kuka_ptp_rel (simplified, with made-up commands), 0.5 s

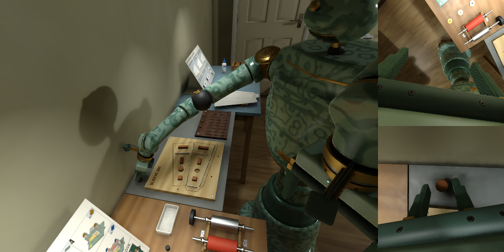R joints 69 21 -72 37 67 -66 67, 682 -315 43, 38 -18 -91, -42 -91 0, 39. L joints 140 50 -113 97 160 -123 85, 451 291 443, 0 0 -100, 0 -100 0, 110. Torso joints 354. Base. Camera 678 357 762, -30 -74 -60, -90 43 -8

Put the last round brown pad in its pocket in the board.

R: PTP_REL {A1 -0.71, A2 -2.52, A3 0.15, A4 -5.44, A5 -0.71, A6 3.70, A7 -3.23}
